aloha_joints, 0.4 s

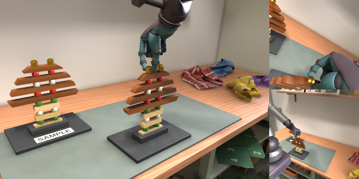R joints -67 30 -51 126 3 5 38, 467 107 246, 0 1 -100, 96 -26 -1, 0, tips 6 37 124, 24 58 125, 7 45 71, -10 41 63, -22 41 57. Torso joints 852. Base. Camera 29 537 394, 71 -62 -33, -64 -77 4
[-1.161, 0.521, -0.896, 2.196, 0.046, 0.083, 0.666, 0.00, 0.006, 0.037, 0.124, 0.024, 0.058, 0.125, 0.007, 0.045, 0.071, -0.010, 0.041, 0.063, -0.022, 0.041, 0.057, 0.852, 0.000, 0.000, 0.000]

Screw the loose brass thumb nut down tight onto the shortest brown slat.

[-1.162, 0.521, -0.896, 2.195, 0.046, 0.084, 0.667, 0.00, 0.017, 0.042, 0.122, 0.017, 0.054, 0.122, 0.007, 0.045, 0.070, -0.010, 0.041, 0.063, -0.021, 0.041, 0.057, 0.852, 0.000, 0.000, 0.000]
